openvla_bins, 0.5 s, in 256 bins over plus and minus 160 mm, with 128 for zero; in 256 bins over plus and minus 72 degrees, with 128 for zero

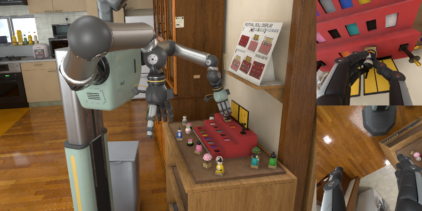R 0 68 968, 4 95 30, 36 -29 89, 126, tips 0 -75 145, 23 74 147, 0 74 147, -23 74 147. L 397 37 1623, 38 86 33, 12 -40 91, 16, tips 0 16 145, 23 -11 145, 0 -17 148, -23 -10 146. Base. Camera 727, -4 -95 -30

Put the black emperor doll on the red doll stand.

128 128 128 128 128 128 255 128 128 128 128 128 128 128 128 128 128 128 128 131 130 133 118 126 135 3 128 128 128 128 128 128 128 128 128 128 128 128 128 128 128
